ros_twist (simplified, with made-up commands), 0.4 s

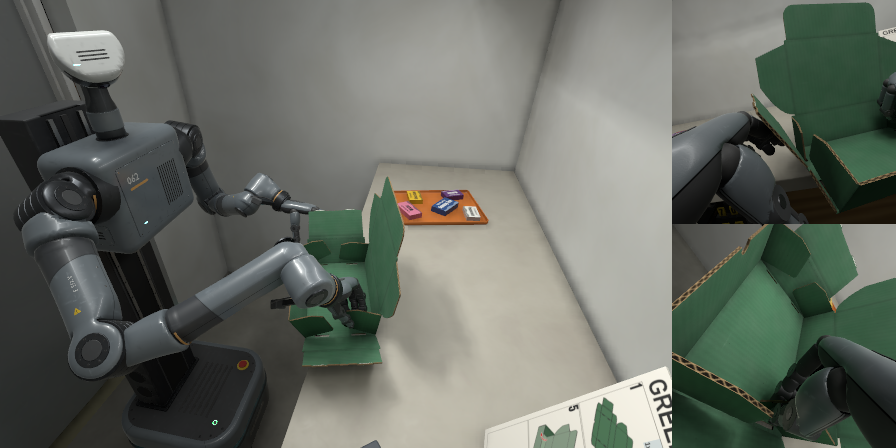R 638 -135 892, 36 -1 -93, 4 100 1, 0, tips 17 34 124, 23 47 123, 6 48 121, -13 49 119. L 494 111 926, 40 -41 -82, -91 -22 -34, 96, tips 17 9 123, 29 -103 125, 6 -103 125, -18 -103 121. Base. Camera 729 -674 1483, -18 83 -53, 98 20 -3

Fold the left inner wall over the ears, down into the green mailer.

right_twist: {linear: {x: 0.000, y: 0.000, z: 0.000}, angular: {x: 0.00, y: 0.00, z: 0.00}}
right_gripper: {position: 0.000}
right_thumb: {thumb_x: 0.000, thumb_y: 0.000, thumb_z: 0.000}
right_index: {index_x: 0.000, index_y: -0.002, index_z: -0.003}
right_middle: {middle_x: 0.000, middle_y: 0.000, middle_z: 0.000}
right_ring: {ring_x: 0.000, ring_y: 0.000, ring_z: 0.000}
left_twist: {linear: {x: 0.042, y: 0.006, z: -0.031}, angular: {x: -0.06, y: 0.22, z: -0.14}}
left_gripper: {position: 0.096}
left_thumb: {thumb_x: 0.000, thumb_y: 0.000, thumb_z: 0.000}
left_index: {index_x: 0.000, index_y: 0.000, index_z: 0.000}
left_middle: {middle_x: 0.000, middle_y: 0.000, middle_z: 0.000}
left_ring: {ring_x: 0.000, ring_y: 0.000, ring_z: 0.000}
cmd_vel: {linear: {x: 0.000, y: 0.000}, angular: {z: 0.000}}
